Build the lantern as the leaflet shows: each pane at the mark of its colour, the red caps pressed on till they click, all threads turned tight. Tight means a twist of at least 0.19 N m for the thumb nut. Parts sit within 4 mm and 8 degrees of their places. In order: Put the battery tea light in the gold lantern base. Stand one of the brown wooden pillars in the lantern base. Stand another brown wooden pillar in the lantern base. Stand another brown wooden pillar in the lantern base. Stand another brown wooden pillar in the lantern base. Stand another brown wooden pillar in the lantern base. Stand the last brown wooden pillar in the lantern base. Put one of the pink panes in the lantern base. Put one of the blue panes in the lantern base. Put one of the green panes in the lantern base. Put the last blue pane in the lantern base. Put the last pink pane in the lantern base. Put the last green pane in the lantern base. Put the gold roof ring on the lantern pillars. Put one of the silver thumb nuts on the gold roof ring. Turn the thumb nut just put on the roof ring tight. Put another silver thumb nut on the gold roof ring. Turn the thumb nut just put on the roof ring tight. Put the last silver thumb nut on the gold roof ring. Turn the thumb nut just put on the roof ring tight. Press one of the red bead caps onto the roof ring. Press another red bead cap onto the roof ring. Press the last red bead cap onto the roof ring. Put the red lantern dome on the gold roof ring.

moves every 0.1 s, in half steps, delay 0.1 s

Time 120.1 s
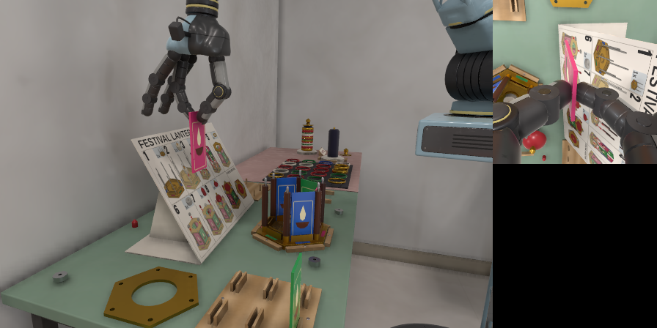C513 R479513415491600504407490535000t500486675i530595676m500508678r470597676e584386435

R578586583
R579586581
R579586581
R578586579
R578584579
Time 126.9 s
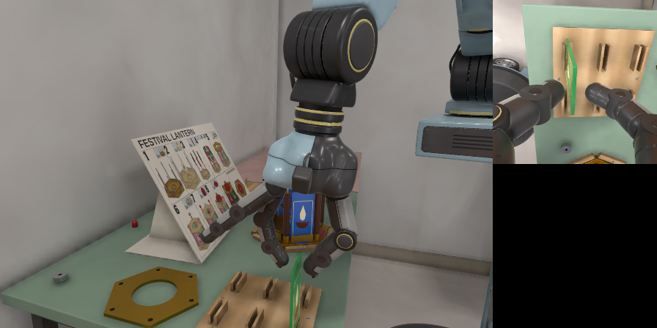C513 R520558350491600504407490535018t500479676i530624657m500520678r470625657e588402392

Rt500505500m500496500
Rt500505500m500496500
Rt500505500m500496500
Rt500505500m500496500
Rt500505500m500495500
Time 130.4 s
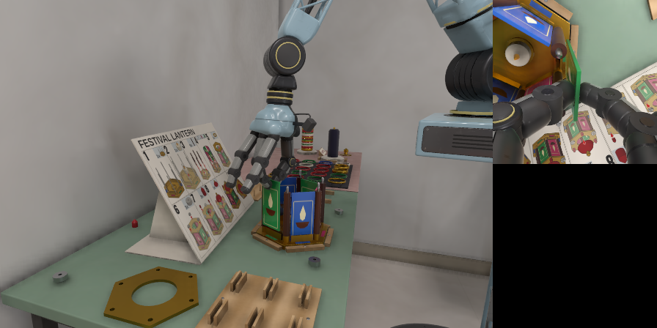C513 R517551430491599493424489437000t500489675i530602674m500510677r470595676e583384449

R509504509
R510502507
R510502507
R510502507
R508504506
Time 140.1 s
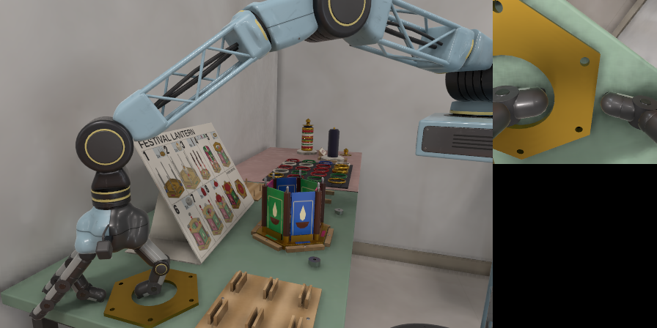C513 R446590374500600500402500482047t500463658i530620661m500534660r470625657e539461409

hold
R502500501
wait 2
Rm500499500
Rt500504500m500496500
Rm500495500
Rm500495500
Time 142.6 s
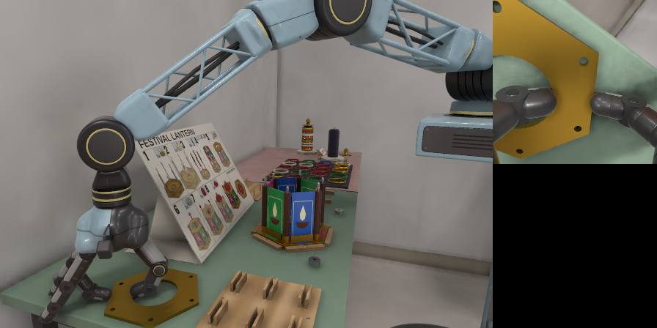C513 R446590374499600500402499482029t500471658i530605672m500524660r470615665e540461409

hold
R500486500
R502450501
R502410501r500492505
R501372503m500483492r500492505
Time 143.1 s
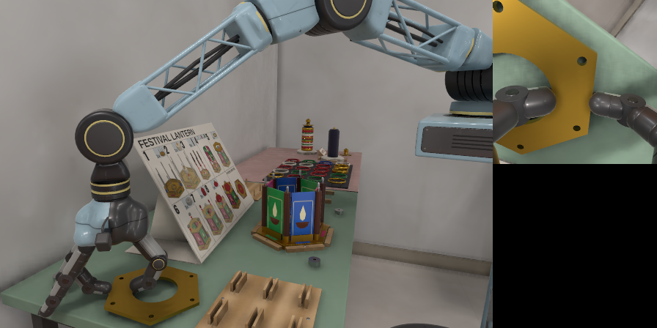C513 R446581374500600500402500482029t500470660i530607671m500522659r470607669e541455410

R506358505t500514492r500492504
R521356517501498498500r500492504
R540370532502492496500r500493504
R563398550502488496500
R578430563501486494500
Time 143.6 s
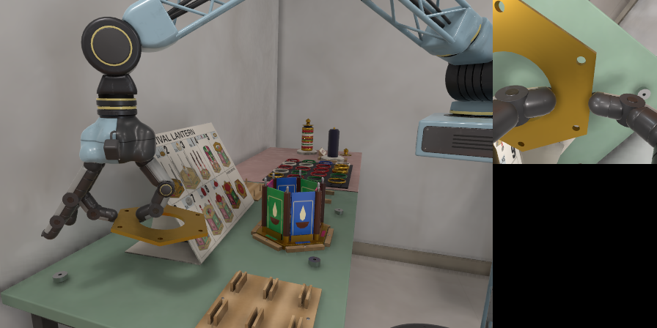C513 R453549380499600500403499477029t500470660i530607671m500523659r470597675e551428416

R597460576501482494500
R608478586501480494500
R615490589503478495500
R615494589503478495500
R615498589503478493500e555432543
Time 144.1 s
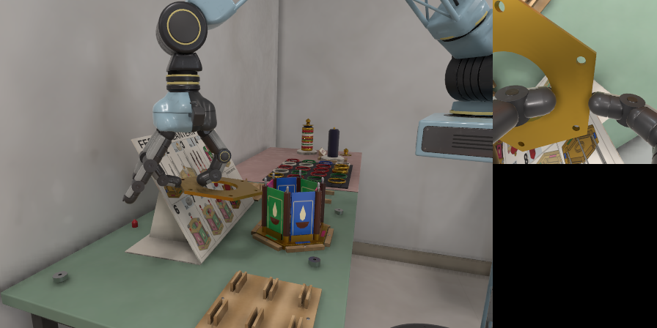C513 R480544400501600501408502460029t500470660i530607671m500523659r470595676e565403429

R616498592503478493500t500514491m500484494r500499500e553438543
R615498589503478493500e555442543
R615498589503478495500e554446545
R612502586503480495500
R606504581503480495500
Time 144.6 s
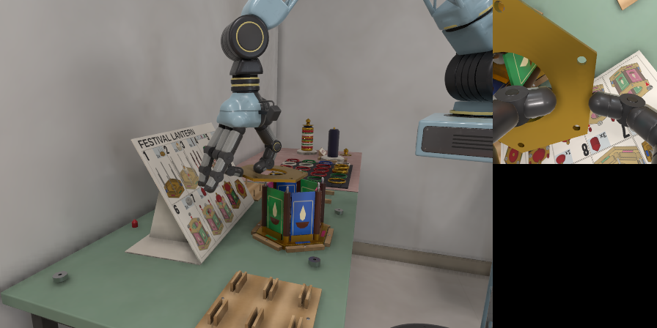C513 R508544423504600503418505443029t500471660i530607671m500523660r470594676e580387440

R582514565503486495500
R555520543503490495500
R526516521
hold
hold
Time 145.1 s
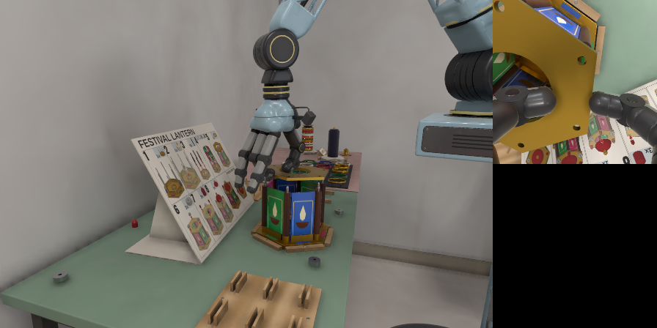C513 R521547433505600504423507437029t500471659i530607671m500523660r470594676e584384445

hold
hold
R500500500
R498504499504500497500
R497510496
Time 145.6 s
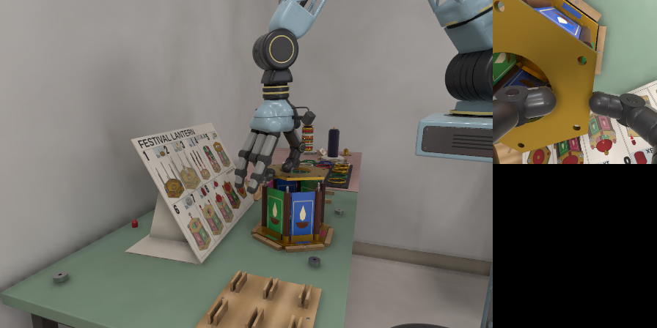C513 R521548433506600505423508437029t500471659i530607671m500523660r470594676e583385444

R497512496
R500510500
R501508503
R500510500
R500512500
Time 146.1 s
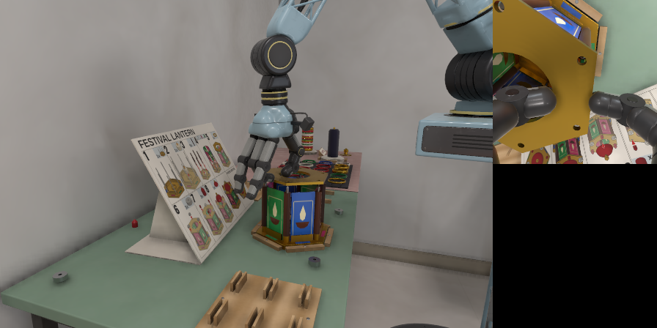C513 R520551433507600506423509437029t500471659i530607671m500523660r470594676e580387443

R500510500
R502510501
R500510500
R500512500
R500510500
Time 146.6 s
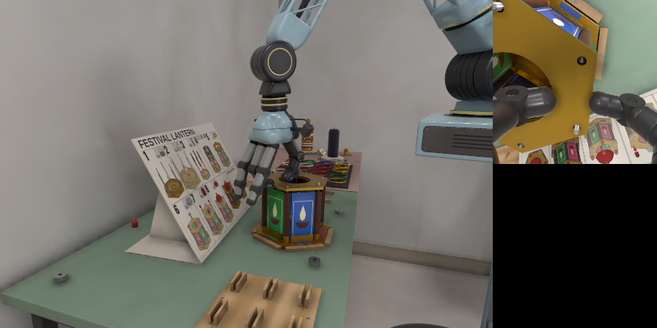C513 R520554433507600506423509437029t500471659i530607671m500523660r470594676e578388443

R502506501
hold
hold
R500500500t500513492m500486495
R500502500t500506497i500501500m500493498
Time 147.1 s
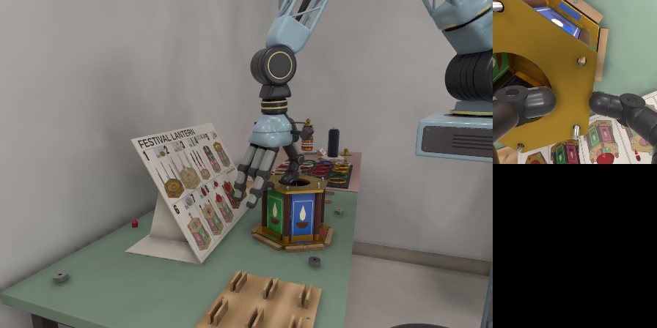C513 R520555433507600506423509437029t500471659i530607671m500523660r470594676e577389443

Rt500499500m500499500
R500500500m500501500
R500498500t500499500
R502494501t500498500i500499501m500502500
R502478501t500497500i500498502m500503500
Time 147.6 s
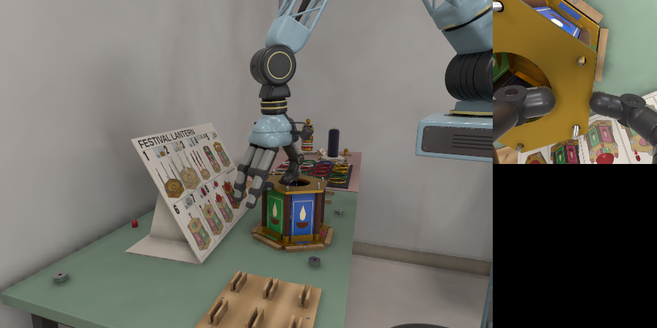C513 R520555433507600506423509437031t500470659i530608670m500524660r470594676e578389443

R500462500t500495499i500506496m500506500r500511494
R500458500t500494499i500510493m500509500r500520489
R500466500i500513490m500508500r500520489
R500480500i500510492r500515490
Ri500509492r500512491
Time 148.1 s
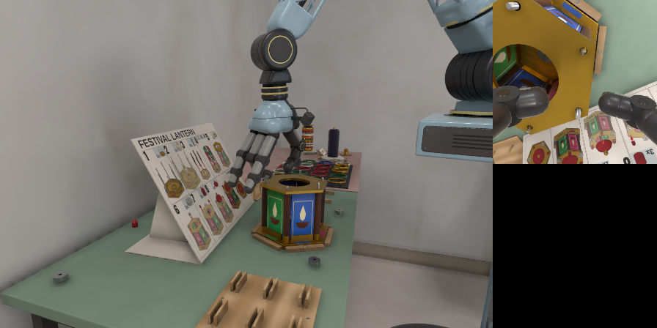C513 R520547433507600506423509437046t500464658i530617664m500533660r470615665e583385444

Ri500508493r500509493
Ri500505496r500506495
Ri500505496r500502498
Rt500498502m500502502
Rt500490511m500514512r500503497
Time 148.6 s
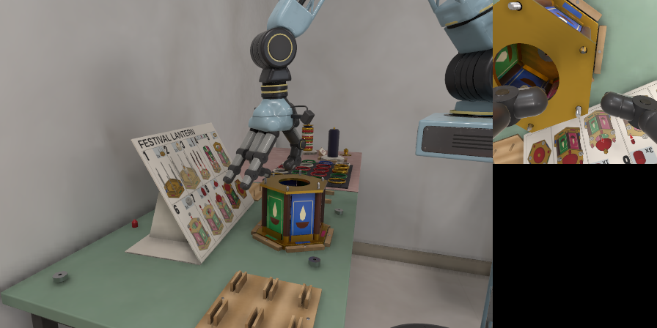C513 R520547433507600506423509437048t500463659i530623658m500534660r470621660e583385444

Rt500466520m500535519
Rt500451516i500502498m500542516
Rt500461508m500536506
hold
Rt500488497m500512498r500504496
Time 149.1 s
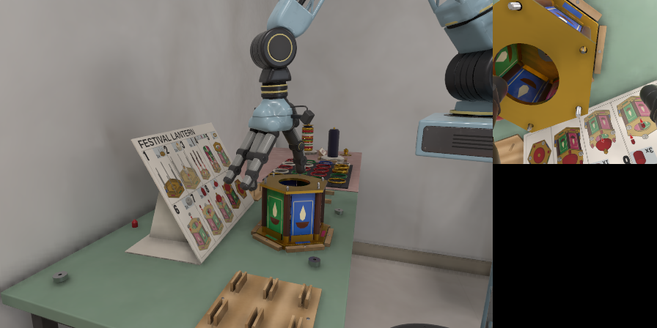C513 R520547433507600506423509437146t500414678i530623659m500584679r470622660e583385444

Ri500503497
hold
R501486498500492500500t500502499i500502498m500495500r500503497
R505460494499480502500t500506500m500491500
R509440486499462502500t500509500m500489500
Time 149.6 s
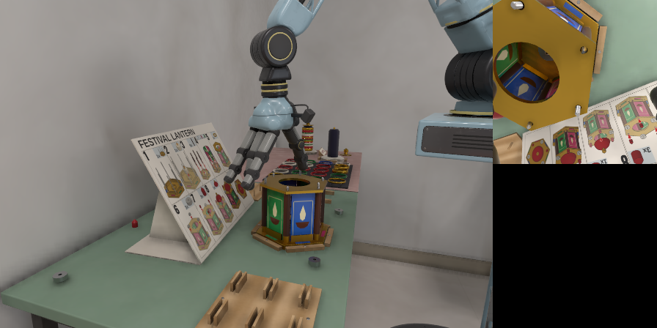C513 R521544432506600506427509432149t500412676i530622659m500584678r470621660e586383445

R513436482497446501500t500510500m500490500
R513444477498434499500t500510500m500490500
R514448476498430499500t500508500m500489500
R516450476498430499500t500507500m500489500
R516450476498430499500t500506499m500489500
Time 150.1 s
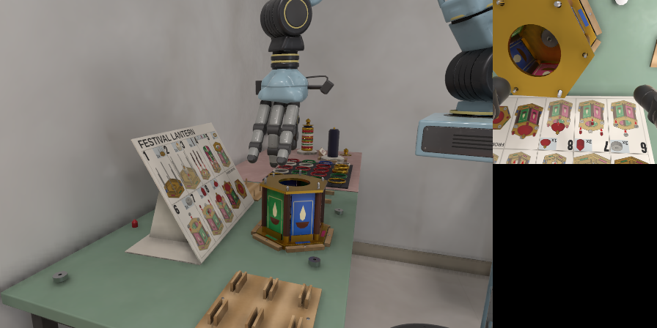C513 R524529426502600507474507404120t500425677i530622660m500568678r470621661e598376450

R516452476498430499500t500507499m500489500
R516452475498430499500t500508499m500489500e543482507
R518454471498430499500t500508500m500488500
R520454467498430499500t500509500m500488500
R523460460497430496500t500509500m500488500
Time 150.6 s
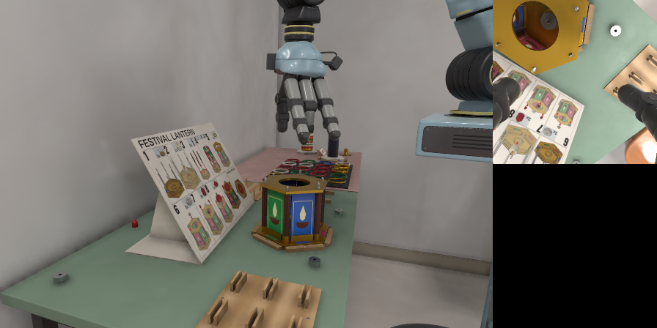C513 R528517419498600505536505407092t500435676i530622660m500551678r470621661e609371452

R530462450495430496500t500510500m500489500
R535492439495436496500t500510500m500489500
R540538435495450496500t500510500m500488500
R534588443495466496500t500509500m500495500
R519616465497482496500t500510500m500495500
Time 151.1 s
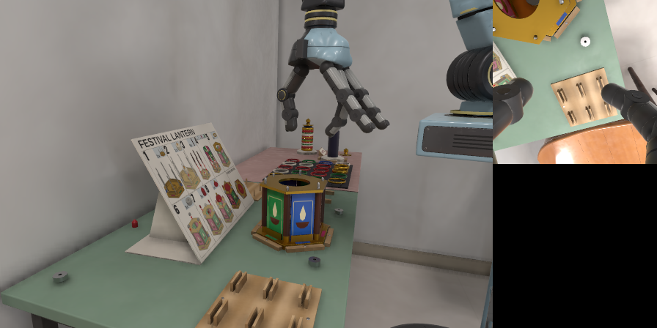C513 R537521405500600501576501435063t500448676i530622660m500535678r470621661e607372452

R509628485t500511500m500496500
R504632495t500512500
R500634500t500512500m500498500e406556460
R501634503499500502500t500502499m500495499e408562450
R501630503t500507498i500500499m500487496r500501499e413568446
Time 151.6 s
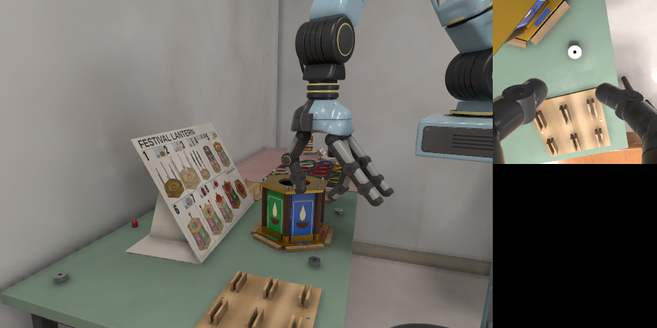C513 R538554403501600501579500438045t500463676i530622660m500530678r470621661e582385443

R499626502t500503500i500503497m500501500r500504496e419572442
R499610502t500502500m500501500r500504496e434568443
R499584502t500502501i500503497m500507502r500503497e452554451
R501550503i500503497m500504501r500503497e473532468
R501522503r500503497e490514484
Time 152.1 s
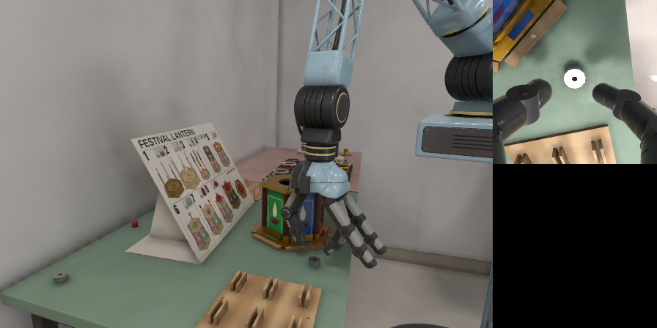C513 R538578403501600501578500438041t500466676i530619662m500529678r470619662e567400432

Ri500503497r500503497e499502493
Ri500503497r500503497
Ri500503497r500503497
Rt500502500i500508493m500498500r500508493
R500504500i500508493m500497499
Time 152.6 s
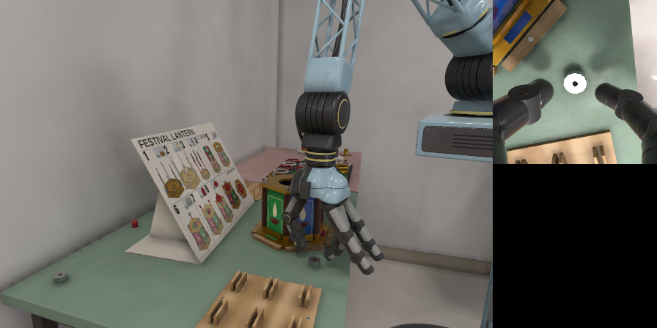C513 R539579403500600501578500438041t500467676i530617664m500531678r470616664e567401431

R500510500t500508498i500505496m500488497r500506495
R500512500t500501500i500505496m500499500r500505495
R500512500t500507498i500502498m500492498r500502498
R502512501t500499501i500503497m500504502r500505496
R502512501i500504497r500503497
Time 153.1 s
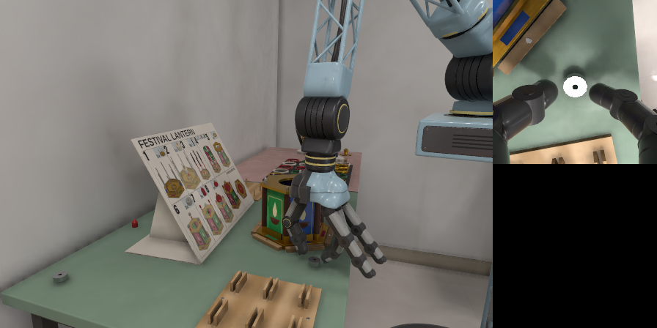C513 R539582403500600501578500438027t500472675i530621661m500523677r470620661e565403429

R500512500r500505496
R500512500i500503497
R500512500
R500510500
R500500500m500501500
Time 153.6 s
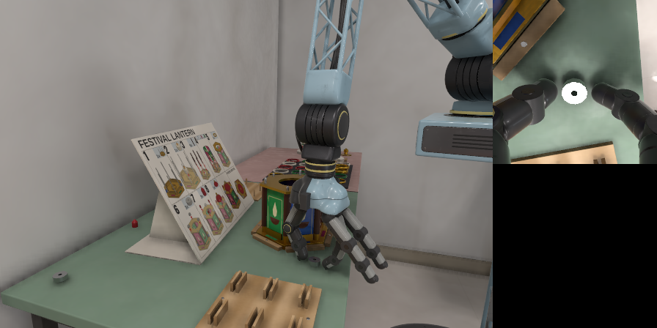C513 R539585403500600501578500438034t500470676i530624657m500527678r470625657e564405428

Rt500499500
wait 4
Rt500501500m500499500
Rt500505500m500496500
Rt500509500m500492500
Rt500505500m500495500
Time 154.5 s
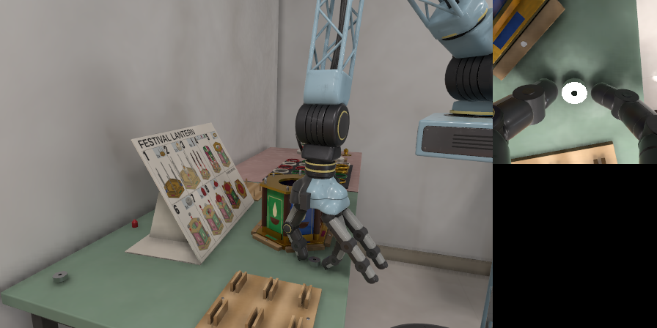C513 R539584403500600501578500438028t500473676i530624657m500524678r470625657e564405427

Rt500505500m500495500
Rt500501500m500499500
Rt500504498i500498502m500494498r500498502
Rt500507497i500493506m500490496r500494505
Rt500508497m500488496r500493506
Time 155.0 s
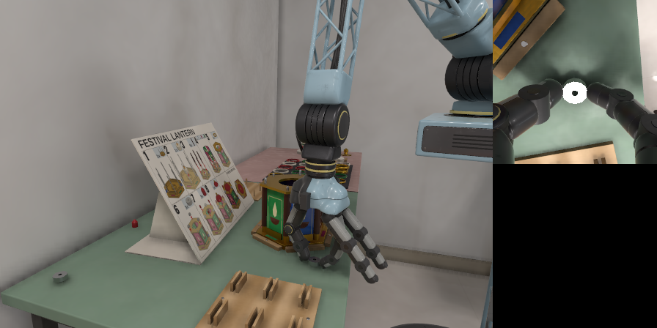C513 R539585403500600501578500438021t500477676i530622659m500521678r470623659e564405427

Ri500492506r500493506
Ri500492506r500492506
Ri500492506r500492506
Ri500492505r500492506
Ri500492505r500492505
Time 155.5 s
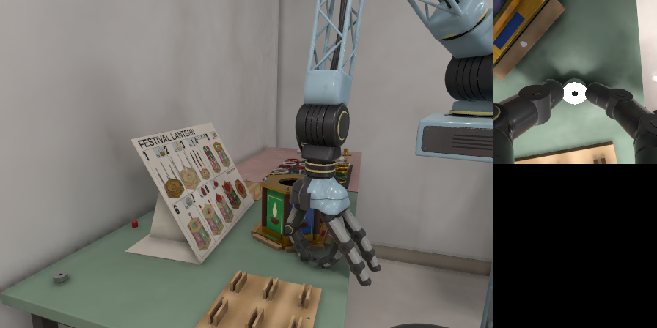C513 R539585403500600501578500438020t500477675i530610668m500520678r470611668e564405427

Ri500492505r500494504
Ri500492505r500497502
R502484505500494500500i500492504r500497502
R504450511500484500500i500495502r500498501
R508422521500470500500i500497501r500499500
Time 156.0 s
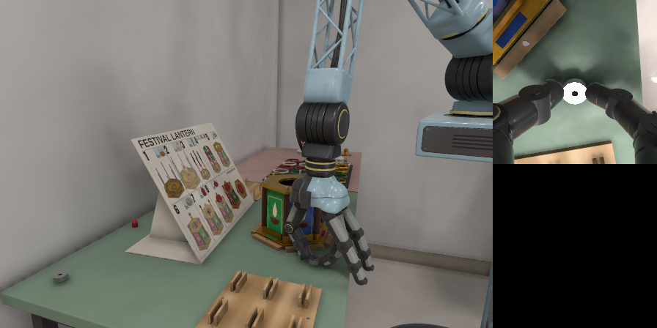C513 R539581404500600501581500442020t500477675i530598675m500520678r470604673e566402431

R511410532500454500500i500496501
R513412539499442497500r500498501e551440593
R512416541499440497500r500496502e550448590
R513422539501442498500e550454586
R512428536501444498500e550462581
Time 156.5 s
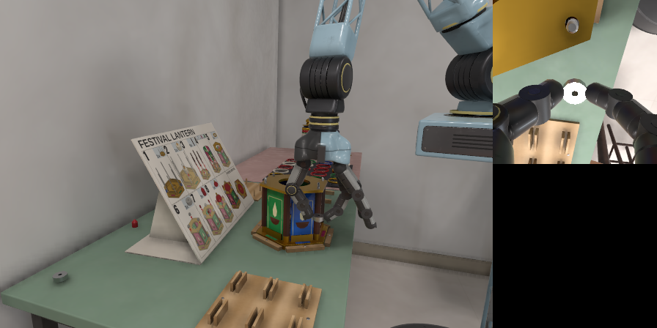C513 R542559413500600500599500485020t500477675i530594676m500520678r470601674e579387452

R511432534501446498500r500497501
R512432536499446497500
R512436536498446499500r500496501
R513442539498444499500r500496502
R511464532501450498500
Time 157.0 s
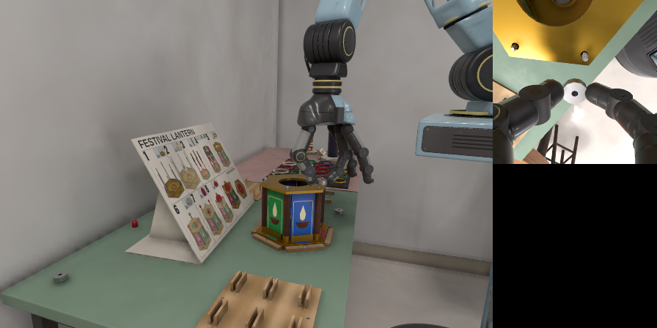C513 R544542422500600500594500533020t500477675i530594676m500520678r470596675e594378469

R507496523501464498500
R503516512501480498500
hold
R502502501500498500500
hold
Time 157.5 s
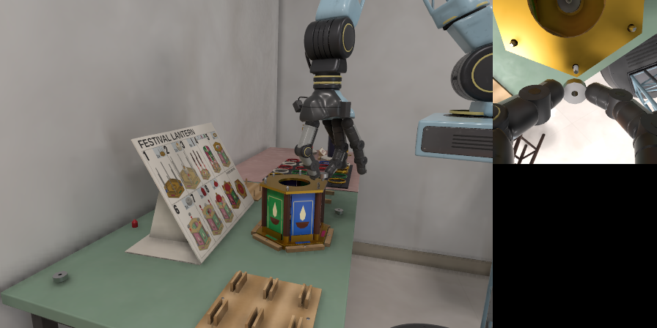C513 R546542425500600500587500549020t500477675i530594676m500520678r470594677e594379473

hold
hold
R498502504
R497504507
R495506511
